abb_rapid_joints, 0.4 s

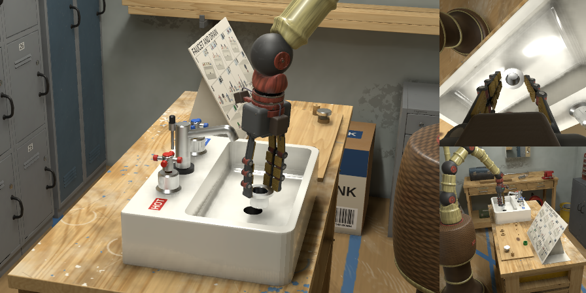R joints -62 15 29 94 -5 42 -103, 308 488 972, 6 -1 -100, 20 98 0, 56. Torso joints 246. Base. Camera -469 1630 1606, 57 -73 -37, -79 -62 2
MoveAbsJ [-61.9,14.7,28.5,94.1,-4.9,41.6,-102.7], vmax, fine, tool0;
g_MoveTo 56.2;
Set_torso [246.0];
Set_base [0.0,0.0,0.0];

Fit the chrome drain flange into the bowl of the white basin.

MoveAbsJ [-61.4,15.0,28.6,93.9,-4.9,41.4,-103.1], vmax, fine, tool0;
g_MoveTo 48.8;
Set_base [-0.1,0.2,0.0];
